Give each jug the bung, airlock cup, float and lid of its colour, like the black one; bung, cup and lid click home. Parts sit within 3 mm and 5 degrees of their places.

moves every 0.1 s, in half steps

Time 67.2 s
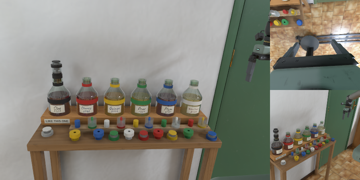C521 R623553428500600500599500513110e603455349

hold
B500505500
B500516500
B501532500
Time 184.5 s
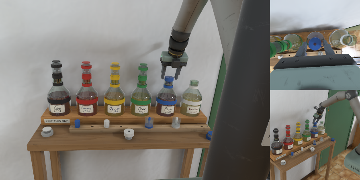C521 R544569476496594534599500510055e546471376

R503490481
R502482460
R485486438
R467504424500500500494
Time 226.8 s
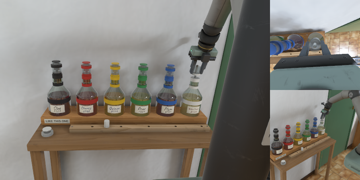C521 R576562480496594534599500511037e561471378

R500526500
R500528500
R500526500
R500534500
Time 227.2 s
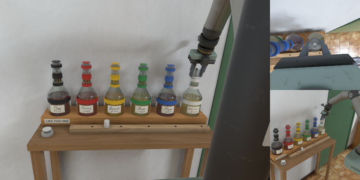C521 R576566480496593536599500511037e561472379

R500542500
R500544500
R500538500
R500520500
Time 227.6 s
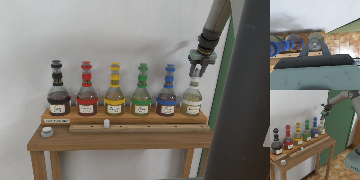C521 R576566480496593536599500511037e561472379

R500502500
R500498500
hold
hold
R500498500498500499513
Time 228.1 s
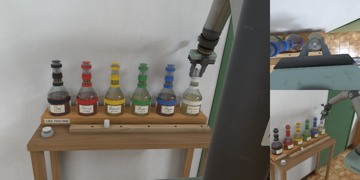C521 R576566480496594535599500511037e561472379

hold
hold
hold
R501494489
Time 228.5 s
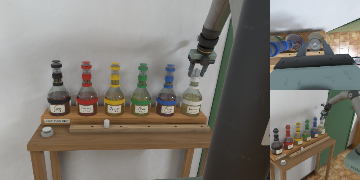C521 R576566479497594534599500511050e561472379

R502482470
R490476447
R466480428
R441492427498502501484
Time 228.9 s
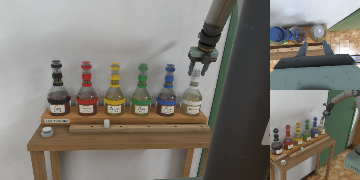C521 R571561467497594535599500511045e559465369

R421508437
R409520448
R407524455
R405528462
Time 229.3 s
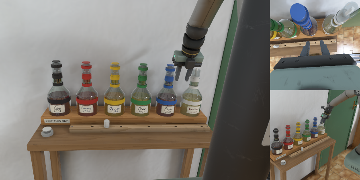C521 R551565455497594534599500510034e553461360

R402530469
R401532471
R401536473
R402536475
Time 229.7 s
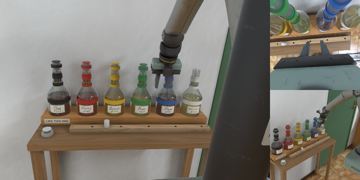C521 R529573449497594534599500510034e544461359

R403536479
R402538481
R402542483
R403544485
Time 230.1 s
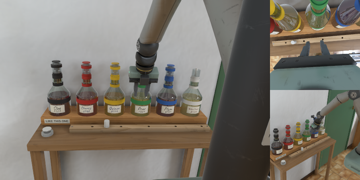C521 R507582445497594534599500510034e531465361

R405544486
R406546488
R407552492
R412560495
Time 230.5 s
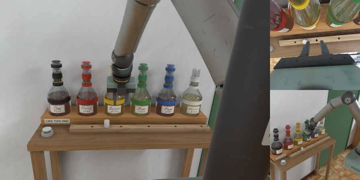C521 R486593443497594534599500510034e516473363

R418568495
R437564496
R464552497
R487532499
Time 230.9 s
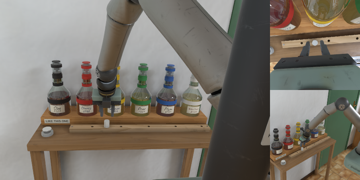C521 R475606442497594534599499510034e504484366

hold
hold
hold
R500500500
R500508500
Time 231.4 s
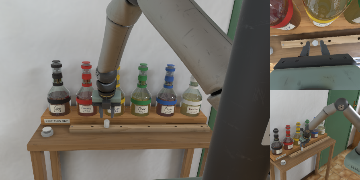C521 R475606442497594534599500510034e504485366

R500520500
R501526502
R500524500
R500518500
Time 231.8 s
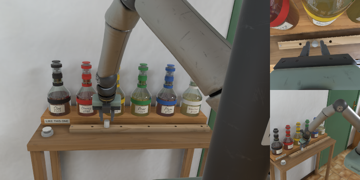C521 R475611442497594534599500510034e502488368

R500512500
hold
hold
R498500501500498500485
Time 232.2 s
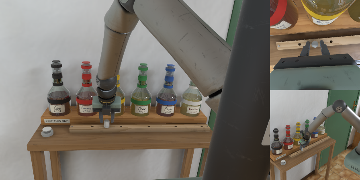C521 R475613442497594534599500510034e502489369

hold
R500500500
hold
hold
hold
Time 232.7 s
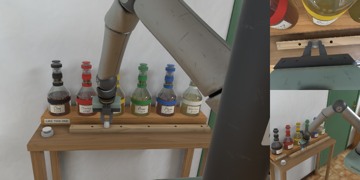C521 R475613442496594534599500511022e502489369

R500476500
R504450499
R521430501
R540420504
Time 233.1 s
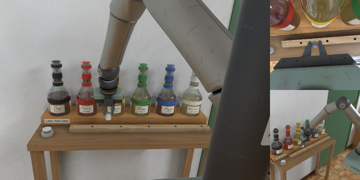C521 R478601442496594534599500511022e506482366

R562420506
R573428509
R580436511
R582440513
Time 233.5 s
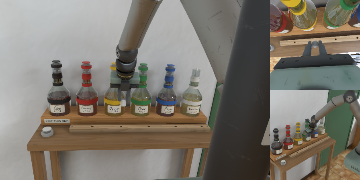C521 R494585444496594534599500511023e520471362

R585442514
R585444516
R588446518
R589448521
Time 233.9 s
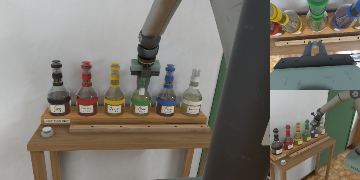C521 R514573448496594534599500511022e534464359

R587450522
R587452522
R588452526
R588454528
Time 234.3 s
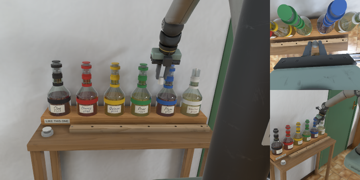C521 R533562453496594534599500511022e545460357

R589456530
R588456532
R589458536e520502511
R587460538
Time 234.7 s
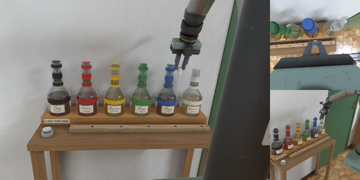C521 R553552461496594534599500511022e551460358

R584464541
R585468547
R582476557
R573486563
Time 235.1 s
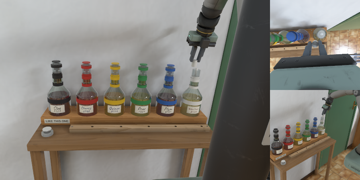C521 R571546472496594533599500511022e556463366

R548500555
R521510540
R506508521
R500504506
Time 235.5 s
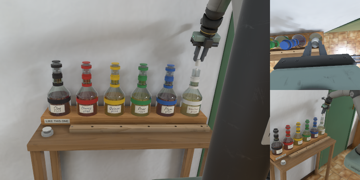C521 R576547480496594533599500511022e559468375

hold
hold
R500510500
R500518500
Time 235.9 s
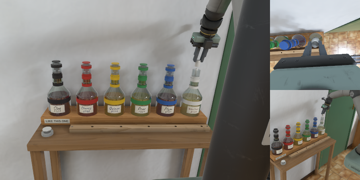C521 R576548480497594534599500511022e559468375

R498522501
R498522501
R500526500
R502530499
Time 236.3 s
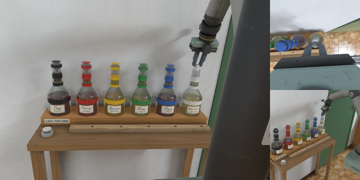C521 R576554480496594534599500511022e559469376

R500524500
R500514500
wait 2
R500500500
hold
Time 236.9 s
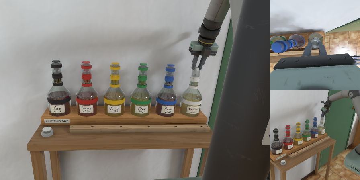C521 R576557480496594534599500511022e559470377

R500500500500500500513
hold
hold
hold
R501498496
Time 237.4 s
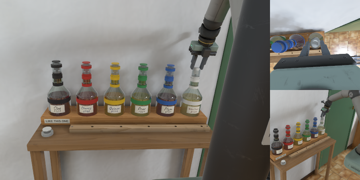C521 R576557480496594534599500511035e559470377

R502488479
R498478461
R472480443
R441490435500500500511
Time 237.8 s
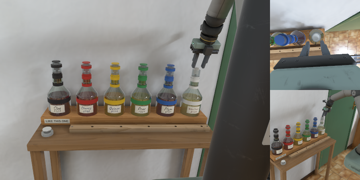C521 R574553472496594534599500511035e558465369

R416502442
R407514455
R401522465
R400524467
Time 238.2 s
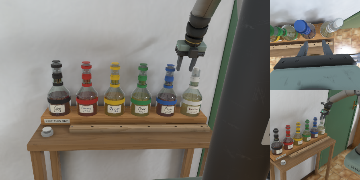C521 R554556461497594534599500511046e552460360

R400526469
R401528471
R400528473
R400528475
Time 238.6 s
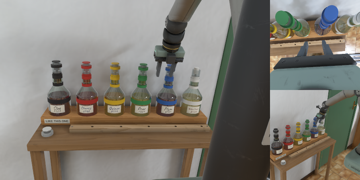C521 R531561454497594534599500511046e544460357

R400530475
R400530475
R400530475
R401530477e442518499
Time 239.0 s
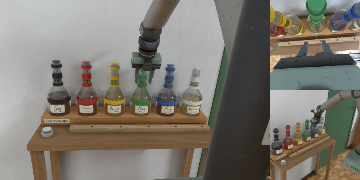C521 R509568449497594534599500511046e534463357

R401532479
R401534477
R401534479
R401534479
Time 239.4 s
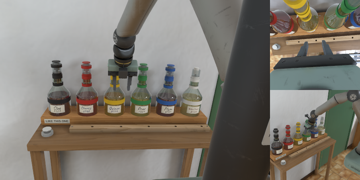C521 R487576444497594534599500511046e521468357

R399534480
R401534479
R401536479
R402538481
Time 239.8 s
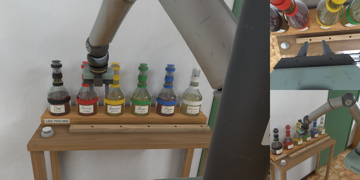C521 R465583439497594534599500511046e507476357

R402538481
R402540481
R404542481
R404544481
